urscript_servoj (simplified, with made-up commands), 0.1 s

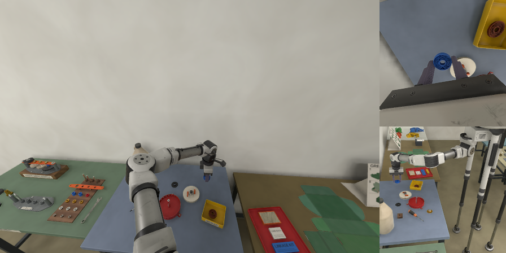R joints -32 91 104 89 -92 -76 37, 786 -110 96, 0 0 -100, -100 6 0, 42. Torso joints 666. Base. Camera 261 -1 745, 87 -1 -49, -1 -100 0
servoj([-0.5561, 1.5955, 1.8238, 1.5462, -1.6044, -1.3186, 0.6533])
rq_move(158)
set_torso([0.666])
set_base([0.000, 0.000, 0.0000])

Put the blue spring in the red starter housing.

servoj([-0.7064, 1.6007, 1.8326, 1.6878, -1.5762, -1.3115, 0.6603])
rq_move(180)
set_torso([0.670])
set_base([0.000, 0.000, -0.0001])
